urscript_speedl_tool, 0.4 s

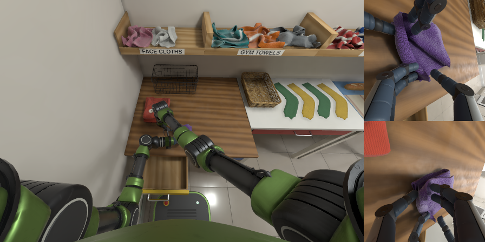R -48 828 469, 57 82 5, 81 -57 15, 24, tips 0 -21 146, 12 20 147, -12 20 146. L -12 830 381, 57 72 39, 82 -54 -20, 24, tips 0 21 145, 12 -20 146, -12 -20 147. Base. Head 0 57. Camera 1639, 0 84 54, 100 0 0

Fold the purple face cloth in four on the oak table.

speedl(in_tool([0.000, 0.001, -0.006, 0.00, 0.00, 0.00]), a=5) # right
rq_move(207) # right
set_thumb([0.000, 0.000, 0.000]) # right
set_index([0.000, 0.000, 0.000]) # right
set_middle([0.000, 0.000, 0.000]) # right
speedl(in_tool([0.001, -0.001, -0.008, 0.00, 0.00, 0.00]), a=5) # left
rq_move(204) # left
set_thumb([0.000, 0.000, 0.000]) # left
set_index([0.000, 0.000, 0.000]) # left
set_middle([0.000, 0.000, 0.003]) # left
set_base([0.000, 0.000, 0.000])
set_head([0.00, 0.00])
